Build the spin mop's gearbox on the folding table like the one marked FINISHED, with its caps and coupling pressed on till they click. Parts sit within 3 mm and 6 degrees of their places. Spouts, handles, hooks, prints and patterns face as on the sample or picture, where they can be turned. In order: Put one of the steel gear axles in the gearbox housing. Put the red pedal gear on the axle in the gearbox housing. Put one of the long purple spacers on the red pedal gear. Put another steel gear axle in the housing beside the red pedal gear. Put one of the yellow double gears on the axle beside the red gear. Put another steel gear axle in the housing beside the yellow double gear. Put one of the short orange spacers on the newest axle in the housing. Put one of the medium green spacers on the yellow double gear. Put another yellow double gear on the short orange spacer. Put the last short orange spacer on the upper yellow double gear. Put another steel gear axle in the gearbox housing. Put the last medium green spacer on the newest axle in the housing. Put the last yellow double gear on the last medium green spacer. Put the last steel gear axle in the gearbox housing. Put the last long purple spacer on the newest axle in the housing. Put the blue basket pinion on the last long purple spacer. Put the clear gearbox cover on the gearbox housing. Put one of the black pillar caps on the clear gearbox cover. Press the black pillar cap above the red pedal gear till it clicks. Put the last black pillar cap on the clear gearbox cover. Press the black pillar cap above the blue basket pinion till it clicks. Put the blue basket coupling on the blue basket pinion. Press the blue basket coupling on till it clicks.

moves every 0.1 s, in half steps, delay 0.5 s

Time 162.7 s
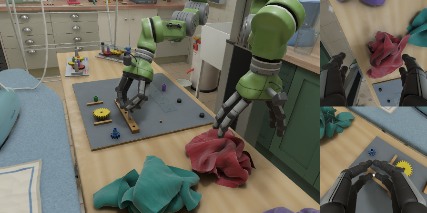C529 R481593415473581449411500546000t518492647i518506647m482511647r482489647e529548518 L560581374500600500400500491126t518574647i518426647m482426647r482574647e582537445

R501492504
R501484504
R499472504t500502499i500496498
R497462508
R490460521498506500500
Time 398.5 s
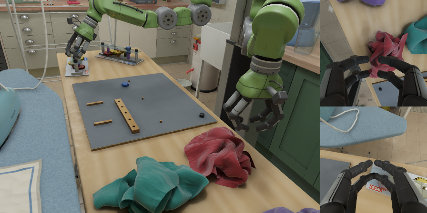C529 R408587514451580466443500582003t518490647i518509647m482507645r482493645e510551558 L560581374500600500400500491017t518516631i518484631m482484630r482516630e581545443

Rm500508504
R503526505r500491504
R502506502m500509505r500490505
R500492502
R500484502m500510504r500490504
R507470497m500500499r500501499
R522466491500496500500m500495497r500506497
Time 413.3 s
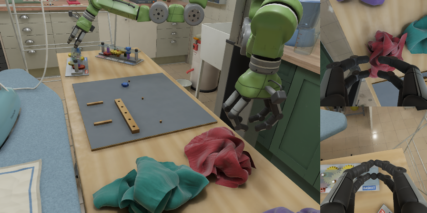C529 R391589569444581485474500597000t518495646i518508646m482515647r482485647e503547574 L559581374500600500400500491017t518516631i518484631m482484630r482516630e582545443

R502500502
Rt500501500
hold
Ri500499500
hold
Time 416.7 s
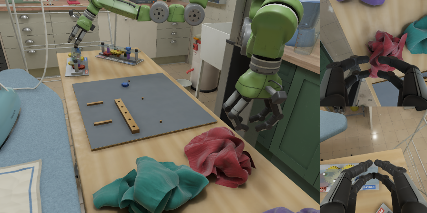C529 R392587569443581485474500597003t518491647i518510647m482510647r482490647e504547574 L560581374500600500400500491017t518516631i518484631m482484630r482516630e582545443

Rm500498500
hold
hold
R504532503m500497500
R503536505
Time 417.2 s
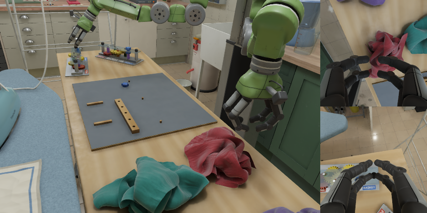C529 R392588569442580485474500597003t518491647i518510647m482511646r482490646e504547574 L560581374500600500400500491017t518516631i518484631m482484630r482516630e581545443

R503538505
R503540505r500502501
hold
hold
R502526502m500497501r500503501
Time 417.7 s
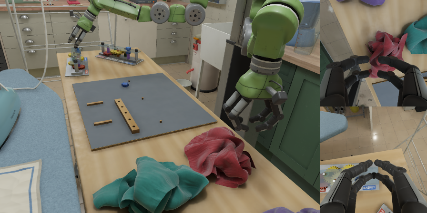C529 R392588569442580485474500597003t518491647i518510647m482510646r482490646e504547574 L560581374500600500400500491017t518516631i518484631m482484630r482516630e581545443

R502514502
R500500502
R500488500r500503500
R500480500r500504499
R504474499
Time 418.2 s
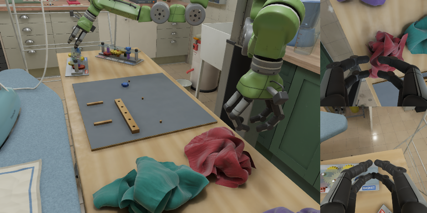C529 R392588569443580485474500597003t518491647i518510647m482510646r482489647e503547574 L560581374500600500400500491017t518516631i518484631m482484630r482516630e581545443

R513470492500490498500m500500499r500501499
R523470484503478496500t500499499m500502499r500497499
R535476475503464494500t500493500i500507500m500508500r500491500
R542484464504454490500t500488500i500512500m500514500r500486500
R550492456506444489500t500486500i500515500m500516500r500485500
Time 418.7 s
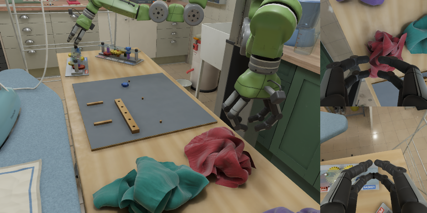C529 R391585569444581485474500597003t518491647i518510647m482508647r482492647e503545574 L559581374500600500400500491017t518516631i518484631m482484630r482516630e582545443

R555498448508436487500t500490500r500489500
R560502445508432487500
R558502443510432489500
R556504442512432492500
R557506439513430492500
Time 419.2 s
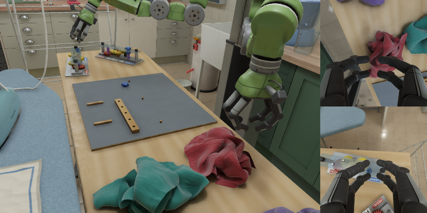C529 R401580561456585471444499583024t518479647i518520647m482520647r482480647e504541574 L560581374500600500400500491017t518516631i518484631m482484630r482516630e582545443

R557508439513430492500
R557510437513432494500
R556508434514432498500
R556508432514432500500
R556508430514432500500e499502455
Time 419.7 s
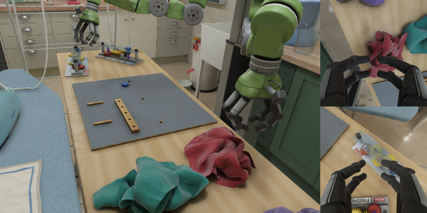C529 R416581545484591462407499537036t518474647i518526647m482526647r482474647e502537571 L559581374500600500400500491017t518516631i518484631m482484630r482516630e582545443

R558510431514432502500
R559510429513432504500
R559508429513434506500
R559510427511434508500
R561512427509434508500
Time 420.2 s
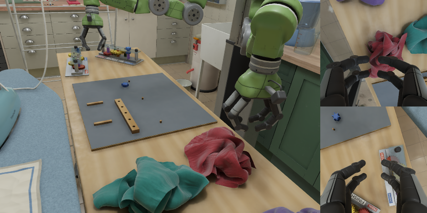C529 R431584528506596473403499476036t518474647i518526647m482526647r482474647e502536561 L560581374500600500400500491017t518516631i518484631m482484630r482516630e582545443

R563514427509434510500
R562516429508436512500
R558516433506440511500
R553518440502444511500
R547520449501452508500
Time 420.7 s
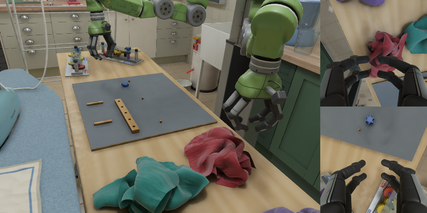C529 R446586509511599490434500425036t518474647i518526647m482526647r482474647e507538549 L560581374500600500400500491017t518516631i518484631m482484630r482516630e582545443

R542522456501460508500
R532522467501470506500
R524522476499478504500
R514518486500486502500
R507514497
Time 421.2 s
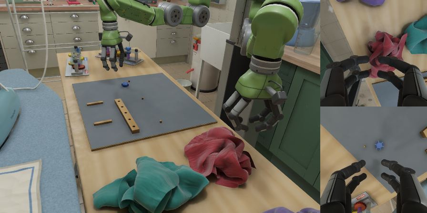C529 R460591492504600499481500402036t518474647i518526647m482526647r482474647e516545541 L560581374500600500400500491017t518516631i518484631m482484630r482516630e582545443

R504508501
Re500514500
hold
hold
R499506504
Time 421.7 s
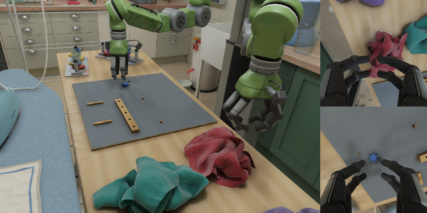C529 R465596486501600500499500400036t518474647i518526647m482526647r482474647e519549539 L560581374500600500400500491017t518516631i518484631m482484630r482516630e582545443

R499514504500504502500
R499520504
R501522504498504500500
R501522504
R502520502
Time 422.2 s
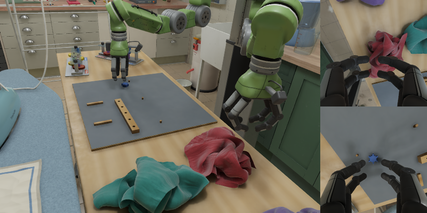C529 R465597486501600500498500400036t518474647i518526647m482526647r482474647e519550539 L560581374500600500400500491017t518516631i518484631m482484630r482516630e582545443

R502514502
R502508502
R502504502
hold
hold
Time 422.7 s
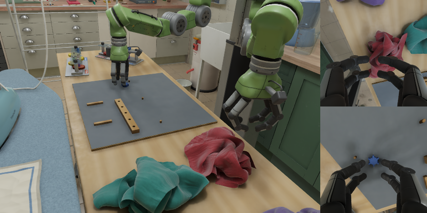C529 R465603487501600500496500400036t518474647i518526647m482526647r482474647e520553540 L560581374500600500400500491017t518516631i518484631m482484630r482516630e582545443

Rt500504500i500496500m500497500r500503500
Rt500506500i500494500m500495500r500505500
Rt500506500m500495500r500505500
Rt500506500i500494500m500495500r500505500
Rt500506500i500494500m500495500r500505500
Rt500506500i500494500m500495500r500505500
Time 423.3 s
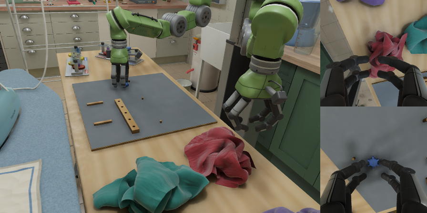C529 R465605486500600500496500400034t518475647i518525647m482526647r482475647e520554540 L560581374500600500400500491017t518516631i518484631m482484630r482516630e582545443

Rt500500499i500499499m500495500r500505500
Rm500495500r500505500
Rm500495500r500505500
Rm500495500r500505500
Rm500495500r500505500
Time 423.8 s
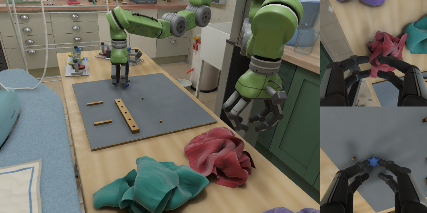C529 R465604486500600500496500400019t518483647i518518648m482518647r482482647e520554540 L560581374500600500400500491017t518516631i518484631m482484630r482516630e582545443

Rm500495500r500505500
Rm500495500r500505500
Rr500503500
Rt500503499i500494498m500495497r500505497
Rt500507498i500489496m500491495r500509495
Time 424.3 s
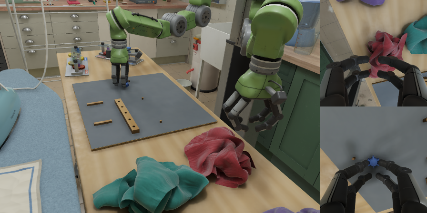C529 R465605486500600500496500400021t518482646i518518647m482511647r482489647e520554540 L560581374500600500400500491017t518516631i518484631m482484630r482516630e582545443

hold
Rt500507498
Rt500505498i500493498m500494497r500507497
Ri500492498
hold
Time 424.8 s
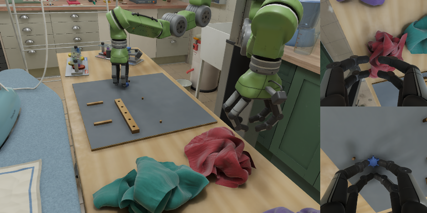C529 R465605486500600500496500400017t518483646i518516646m482506646r482494646e520554540 L560581374500600500400500491017t518516631i518484631m482484630r482516630e582545443

hold
hold
hold
R499498504
hold
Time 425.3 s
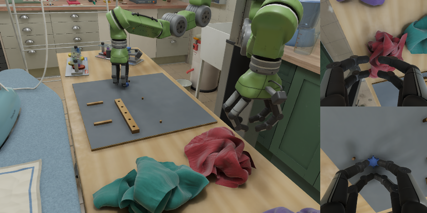C529 R465604486500600500496500400017t518483646i518516646m482506646r482494646e520554540 L560581374500600500400500491017t518516631i518484631m482484630r482516630e582545443

hold
R502500502
hold
R502496502
R502488502
R499478506502504500500
R492470511502510500500
R483466517502518500500
R473468526504530501500
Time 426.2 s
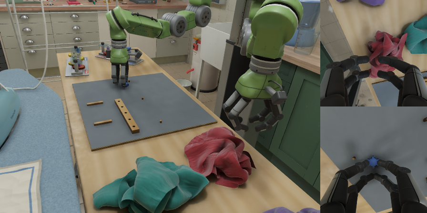C529 R465605487500600500496500400017t518483646i518516646m482506646r482494646e520554540 L560581374500600500400500491017t518516631i518484631m482484630r482516630e582545443

R464472535506540499500
R457476539507548497500
R452476545507556497500
R449478550507562497500
R446478554507564497500
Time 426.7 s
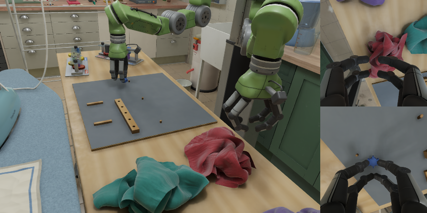C529 R463598489500600501486501401017t518483646i518516646m482506646r482494646e518549540 L560581374500600500400500491017t518516631i518484631m482484630r482516630e582545443

R448480554507564495500
R450482555507566495500e452468510
R452484555505566493500e449478512
R452484555503564492500e451482516
R454484555503564494500e452484520 Le498498498
